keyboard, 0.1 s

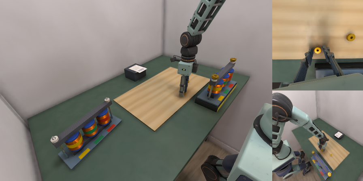R 225 441 595, 0 100 0, 55 0 83, 41. Base. Camera 1276, -5 57 82, 100 9 0

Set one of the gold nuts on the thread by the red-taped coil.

> x25
